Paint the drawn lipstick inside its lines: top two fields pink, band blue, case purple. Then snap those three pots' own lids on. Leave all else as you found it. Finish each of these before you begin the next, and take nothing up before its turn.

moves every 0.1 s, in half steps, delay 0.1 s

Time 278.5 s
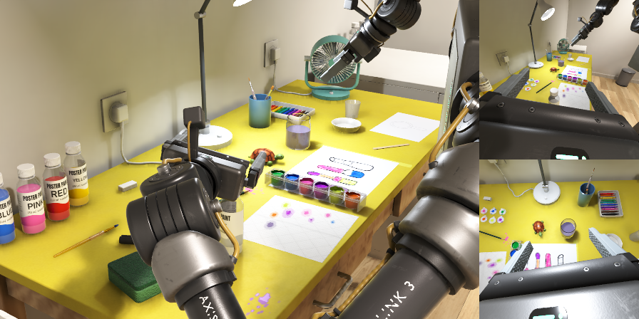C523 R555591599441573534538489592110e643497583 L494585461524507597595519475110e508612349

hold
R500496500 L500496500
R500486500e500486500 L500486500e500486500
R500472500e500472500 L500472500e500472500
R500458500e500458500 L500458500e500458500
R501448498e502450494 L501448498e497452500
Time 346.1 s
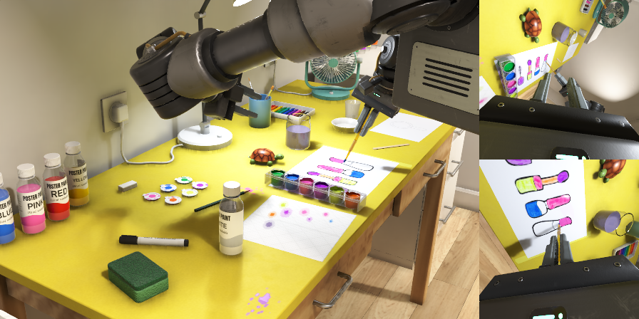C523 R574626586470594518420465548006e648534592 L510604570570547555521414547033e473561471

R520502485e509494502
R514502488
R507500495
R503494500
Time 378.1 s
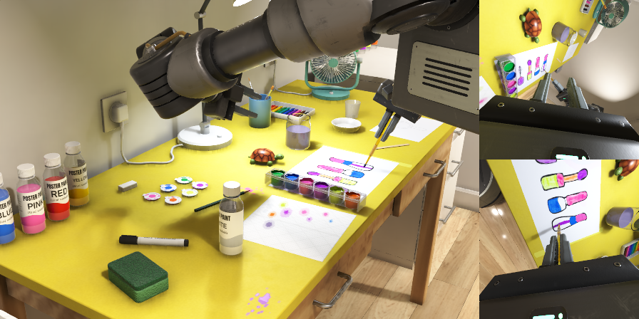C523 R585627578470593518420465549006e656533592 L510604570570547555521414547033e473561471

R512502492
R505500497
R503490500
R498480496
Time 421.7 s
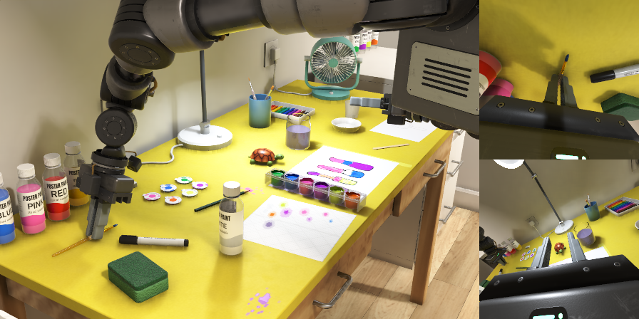C523 R568606586412507547547529583033e683575568 L430646495478594474576500435008e465542472

hold
L500498500502500501519
hold
L500498500
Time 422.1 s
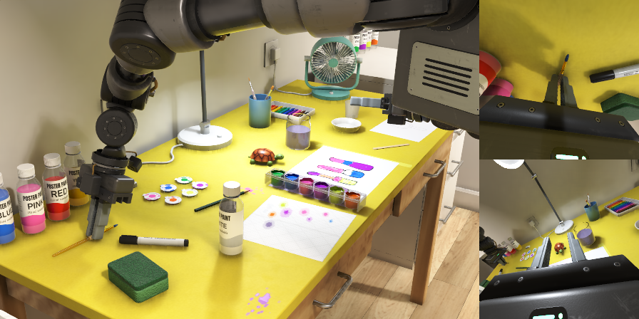C523 R568606586412507547547529583033e684575568 L430646495478594474576500435008e465541471

hold
hold
hold
L500476500500500500518
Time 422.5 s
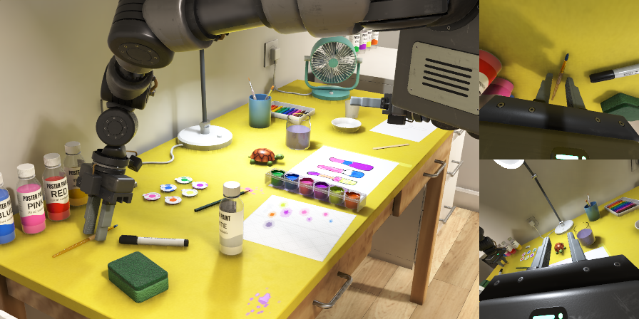C523 R568606586412507547547529583033e684575568 L430646495477594474576501435027e465541471

L500450500
L500428503501496498500
L505428507503492500500
L507448513506480502500
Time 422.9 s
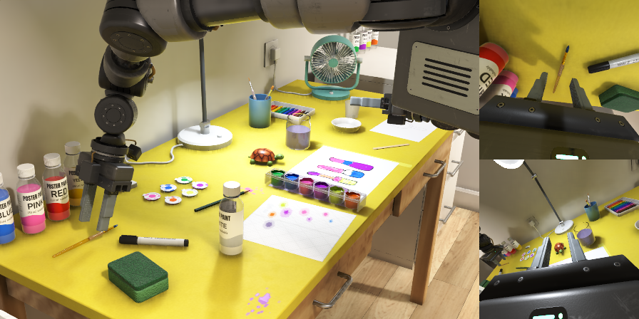C523 R568606586412507547547529583033e684575568 L430638495478594474577501436045e462535469

L511476521512470504500
L513496526515464504500
L513502528515464504500
L513504528513464506500
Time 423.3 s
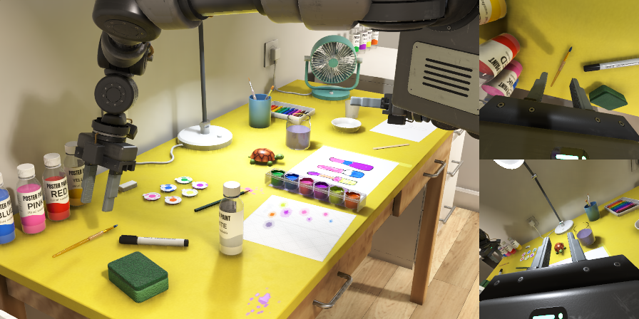C523 R568606586412507547547529583033e684575568 L432632499480595477586506450045e461531467

L515504530513464506500
L515504530516462505500
L516504528516462505500
L515504527515464504500
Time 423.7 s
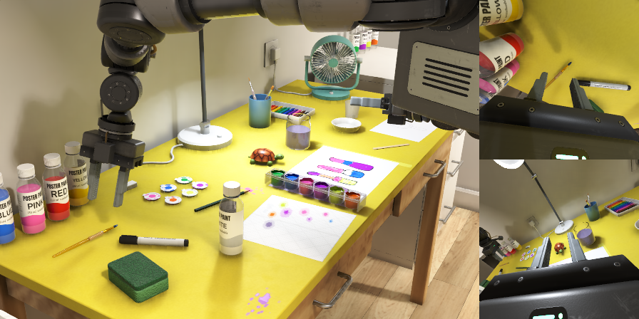C523 R568606586412507547547529583033e684575568 L435632505482597482596513474045e461533469

L513504528513464506500
L513504528513464506500
L515504530515464507500
L513502528516464505500
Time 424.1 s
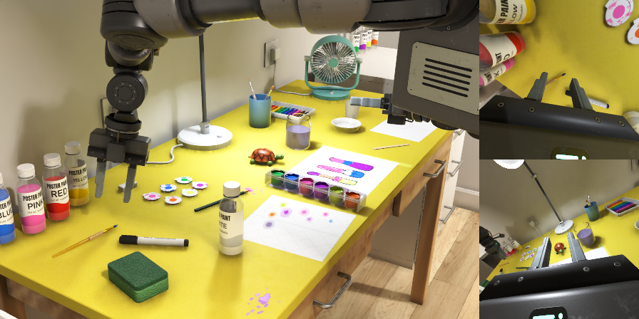C523 R568606586412507547547529583033e684575568 L438633510482598487598518501045e462535469

L513502528516464505500
L512502527515464504500
L513504528515464504500
L513502528513464506500
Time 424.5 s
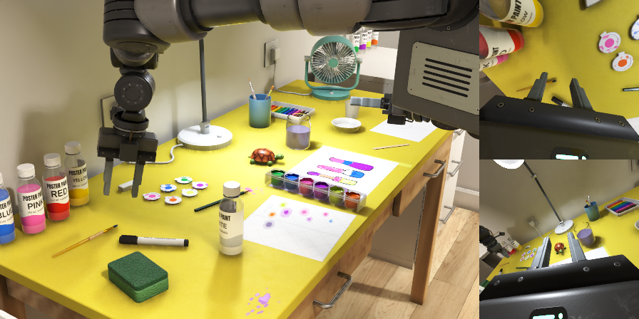C523 R568605586412507547547529583033e684575568 L440634516482598493594520526045e462537469

L513502528513464506500
L513502528516464505500
L512504527516464505500
L512504527515464504500
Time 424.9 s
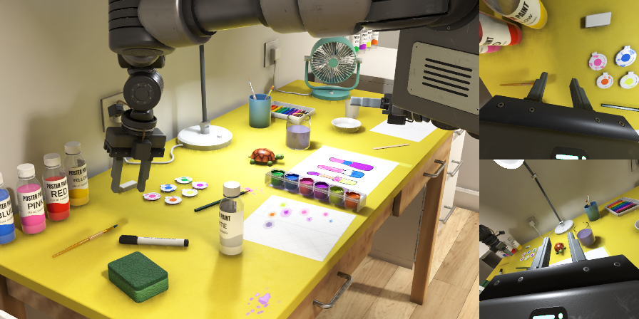C523 R568606586412507547547529583033e684575568 L443634522480598497584519551045e464539470

L512502527513462506500
L512502527513464506500
L513502528515464507500
L512502527516464505500
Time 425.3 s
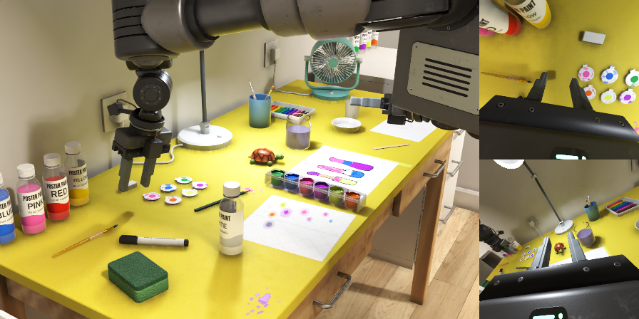C523 R568606586412507547547529583033e684575568 L445635527476597501568516572045e465541471

L512502527516464505500
L512502527515464504500
L513504528513464506500
L512502527513464506500
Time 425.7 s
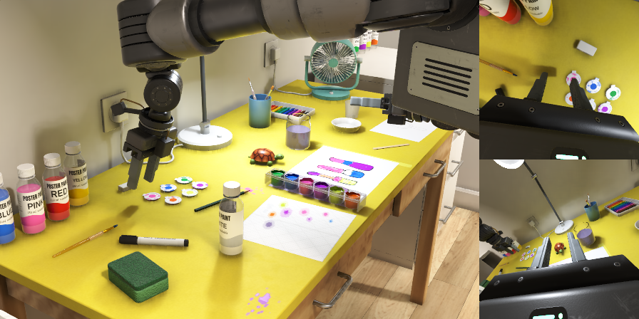C523 R568605586412507547547529583033e684575568 L448635532472596505547509588045e467544473

L510502526513464506500
L510502523512470504500
L508502516510476503500
L504500508
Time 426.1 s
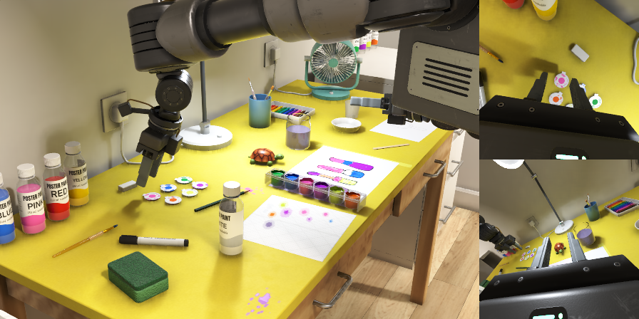C523 R568606586412507547547529583033e684575568 L450636537468594507525502597045e470547477

hold
L500500500500500500500
L500500500
hold
